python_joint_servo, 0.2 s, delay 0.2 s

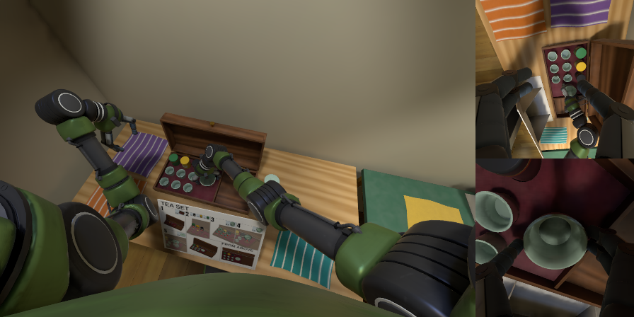R joints -38 32 39 42 -67 89, 486 182 54, 0 0 -100, 39 -92 0, 87, tips 0 -53 146, 12 51 147, -12 51 147. L joints 36 21 118 37 -112 142, 489 440 387, 0 0 -100, 90 -43 0, 63, tips 0 41 146, 12 -39 147, -12 -39 147. Torso joints 775. Base. Head 3 60. Camera 101 6 963, 49 2 -87, 5 -100 0
right.servo_j([-0.663, 0.567, 0.688, 0.739, -1.164, 1.556])
right.gripper.move(0.087)
right.move_thumb(0.000, -0.053, 0.146)
right.move_index(0.012, 0.051, 0.147)
right.move_middle(-0.012, 0.051, 0.147)
left.servo_j([0.623, 0.360, 2.065, 0.645, -1.952, 2.470])
left.gripper.move(0.063)
left.move_thumb(0.000, 0.041, 0.146)
left.move_index(0.012, -0.039, 0.147)
left.move_middle(-0.012, -0.039, 0.147)
torso.move(0.775)
base.move(0.000, 0.000, 0.000)
head.move(0.051, 1.051)

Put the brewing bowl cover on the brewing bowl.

right.servo_j([-0.663, 0.522, 0.833, 0.714, -1.239, 1.628])
right.gripper.move(0.092)
right.move_thumb(0.000, -0.055, 0.146)
right.move_index(0.012, 0.054, 0.147)
right.move_middle(-0.012, 0.054, 0.147)
left.servo_j([0.623, 0.360, 2.066, 0.645, -1.952, 2.470])
left.move_middle(-0.012, -0.040, 0.147)
head.move(0.052, 1.050)
